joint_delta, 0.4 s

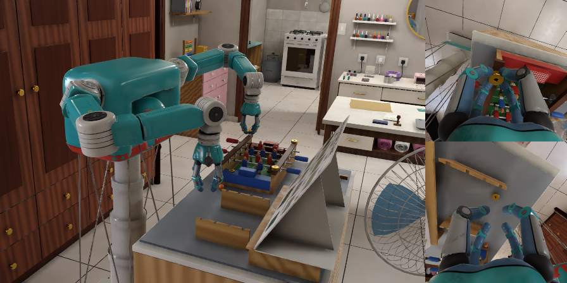R joints 71 59 -56 99 -91 98 71, 478 -270 157, 0 0 -100, -95 31 0, 34, tips 0 -24 123, 23 0 123, 0 24 123, -24 0 123. L joints 64 92 -68 126 -87 79 114, 349 378 116, -1 1 -100, 44 90 1, 18, tips 0 15 122, 16 0 122, 0 -16 123, -16 0 122. Torso joints 489. Base. Camera 963 -1267 675, -41 85 -33, 90 44 4

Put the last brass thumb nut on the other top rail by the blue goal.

R443479472496441442598499i500500500m500499500r500500500 L500500500500500500500486t500485492i479498488m501522488r521498488 B500500500
